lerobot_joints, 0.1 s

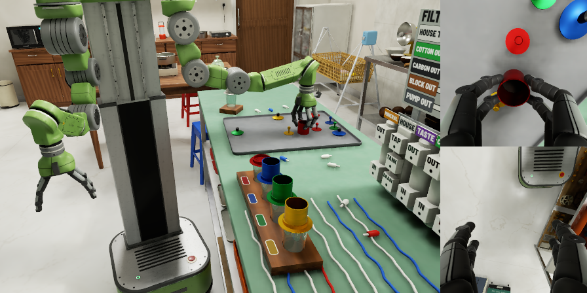R joints 18 -35 58 94 68 -158 -40, 358 -286 58, 0 0 -100, 0 100 0, 126, tips 18 -74 147, 18 74 147, -18 74 147, -18 -74 147. L joints 78 11 51 40 135 127 -115, 183 692 47, 0 0 -100, 99 14 0, 33, tips 19 24 146, 18 -25 146, -18 -24 146, -18 25 146. Torso joints 699. Base. Camera 1279 -163 579, -84 34 -42, 39 92 -4
{"right_j1.pos": 17.9, "right_j2.pos": -35.1, "right_j3.pos": 57.8, "right_j4.pos": 93.6, "right_j5.pos": 68.4, "right_j6.pos": -157.6, "right_j7.pos": -39.5, "right_grip.pos": 100, "right_thumb_x.pos": 18.4, "right_thumb_y.pos": -73.8, "right_thumb_z.pos": 146.7, "right_index_x.pos": 18.4, "right_index_y.pos": 73.6, "right_index_z.pos": 146.7, "right_middle_x.pos": -18.4, "right_middle_y.pos": 73.6, "right_middle_z.pos": 146.7, "right_ring_x.pos": -18.4, "right_ring_y.pos": -73.6, "right_ring_z.pos": 146.7, "left_j1.pos": 78.3, "left_j2.pos": 11.1, "left_j3.pos": 50.6, "left_j4.pos": 40.1, "left_j5.pos": 134.9, "left_j6.pos": 126.9, "left_j7.pos": -115.4, "left_grip.pos": 26, "left_thumb_x.pos": 18.9, "left_thumb_y.pos": 24.3, "left_thumb_z.pos": 145.8, "left_index_x.pos": 18.4, "left_index_y.pos": -24.7, "left_index_z.pos": 145.8, "left_middle_x.pos": -18.4, "left_middle_y.pos": -24.3, "left_middle_z.pos": 145.7, "left_ring_x.pos": -18.4, "left_ring_y.pos": 24.9, "left_ring_z.pos": 146.0, "t1.pos": 699.1, "forward.pos": 0.0, "left.pos": 0.0, "turn_left.pos": 0.0}

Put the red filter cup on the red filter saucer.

{"right_j1.pos": 18.0, "right_j2.pos": -35.1, "right_j3.pos": 57.8, "right_j4.pos": 93.6, "right_j5.pos": 68.4, "right_j6.pos": -157.6, "right_j7.pos": -39.6, "right_grip.pos": 100, "right_thumb_x.pos": 18.4, "right_thumb_y.pos": -73.8, "right_thumb_z.pos": 146.7, "right_index_x.pos": 18.4, "right_index_y.pos": 73.6, "right_index_z.pos": 146.7, "right_middle_x.pos": -18.4, "right_middle_y.pos": 73.6, "right_middle_z.pos": 146.7, "right_ring_x.pos": -18.4, "right_ring_y.pos": -73.6, "right_ring_z.pos": 146.7, "left_j1.pos": 77.9, "left_j2.pos": 10.2, "left_j3.pos": 54.0, "left_j4.pos": 39.7, "left_j5.pos": 132.6, "left_j6.pos": 130.6, "left_j7.pos": -117.4, "left_grip.pos": 14, "left_thumb_x.pos": 18.7, "left_thumb_y.pos": 12.9, "left_thumb_z.pos": 142.3, "left_index_x.pos": 18.4, "left_index_y.pos": -8.2, "left_index_z.pos": 140.8, "left_middle_x.pos": -18.4, "left_middle_y.pos": -7.9, "left_middle_z.pos": 140.3, "left_ring_x.pos": -18.4, "left_ring_y.pos": 6.9, "left_ring_z.pos": 140.0, "t1.pos": 699.2, "forward.pos": -0.2, "left.pos": 0.0, "turn_left.pos": 0.0}
